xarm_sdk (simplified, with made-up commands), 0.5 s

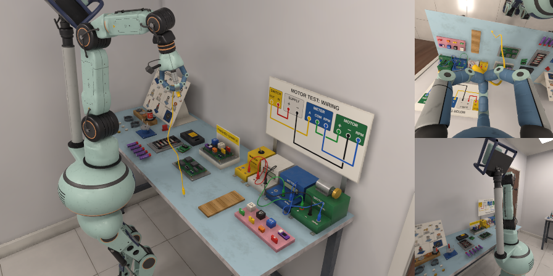R 196 -316 535, 15 -5 -99, 36 93 1, 1, tips 0 -7 130, 9 3 133, -9 4 133. Base. Camera -390 -1388 998, 49 73 -48, 83 -56 -2
arm.set_servo_cartesian([195.9, -316.0, 534.8, 179.2, 9.3, 158.6])
arm.set_gripper_position(8)
arm.move_thumb(0.0, -7.0, 130.0)
arm.move_index(9.2, 3.4, 133.2)
arm.move_middle(-8.6, 3.7, 133.1)
base.move(0.0, 0.0, 0.0)

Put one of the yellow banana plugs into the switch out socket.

arm.set_servo_cartesian([274.9, -310.3, 489.5, 172.7, 12.8, 146.7])
arm.set_gripper_position(0)
arm.move_thumb(0.0, -4.5, 129.0)
arm.move_index(-0.3, -0.1, 126.7)
arm.move_middle(1.4, -0.3, 126.1)
